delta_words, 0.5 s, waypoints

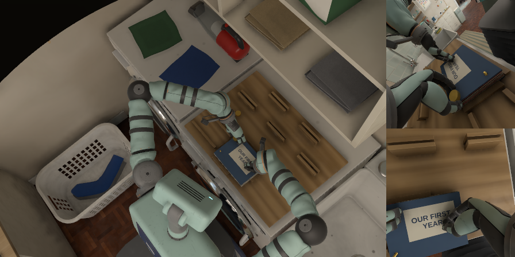R 1 1573 455, -74 62 28, 58 79 -22, 0, tips 13 33 104, 18 41 105, 4 37 103. L -40 1572 572, -1 100 0, -70 -1 72, 27, tips 14 -20 104, 20 -58 105, 6 -59 105. Base. Camera 2485, -12 92 36, 99 13 0

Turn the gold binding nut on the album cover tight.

R down 3 tipaway 0t500503499i499497499m499504501 L near 1 ccw 54 open 2t499501501i500498501m500499500 B500500500
